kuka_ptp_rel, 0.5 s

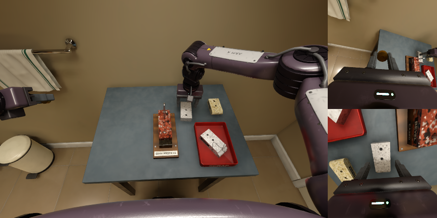R joints 92 19 -111 67 -72 9 145, 577 -132 66, 0 0 -100, 10 99 0, 74. L joints 130 111 -107 134 -70 -4 122, 442 364 286, 68 -18 -71, 3 -96 27, 29. Torso joints 831. Base. Head -2 53. Camera 130 0 633, 60 -2 -80, -4 -100 0

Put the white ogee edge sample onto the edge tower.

R: PTP_REL {A1 -2.96, A2 -1.28, A3 -0.65, A4 -2.92, A5 2.08, A6 -0.99, A7 -0.89}
R: GRIP(77.8)
L: GRIP(0.0)
